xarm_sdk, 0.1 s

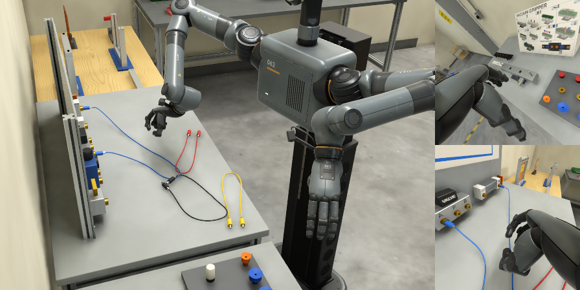R 405 -377 113, 47 -5 -88, -18 -98 -4, 11, tips 17 27 107, 26 66 109, 6 43 75, -13 40 67. L 441 435 303, 0 0 -100, -71 -71 0, 96, tips 17 13 122, 29 -106 123, 6 -107 125, -18 -107 121. Base. Camera 1175 1002 1075, -52 -66 -54, -80 61 2
right.set_servo_cartesian([404.9, -377.2, 113.3, -177.4, -28.3, -11.9])
right.set_gripper_position(94)
right.move_thumb(16.9, 27.5, 107.1)
right.move_index(25.7, 65.8, 108.5)
right.move_middle(5.6, 43.4, 74.7)
right.move_ring(-13.1, 39.9, 66.5)
left.set_servo_cartesian([440.7, 435.0, 303.4, 179.9, 0.2, -45.0])
left.set_gripper_position(850)
left.move_thumb(16.9, 12.6, 122.0)
left.move_index(29.1, -106.0, 123.5)
left.move_middle(5.6, -106.9, 124.6)
left.move_ring(-18.0, -107.0, 121.0)
base.move(0.0, 0.0, 0.0)

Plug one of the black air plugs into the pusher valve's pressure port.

right.set_servo_cartesian([397.9, -318.5, 108.2, -175.9, -28.1, -8.0])
right.set_gripper_position(95)
right.move_thumb(16.4, 26.5, 107.1)
right.move_index(25.9, 65.6, 109.1)
right.move_middle(5.6, 43.3, 74.7)
right.move_ring(-13.2, 40.0, 66.3)
left.set_servo_cartesian([440.9, 434.8, 303.5, 179.9, 0.1, -45.0])
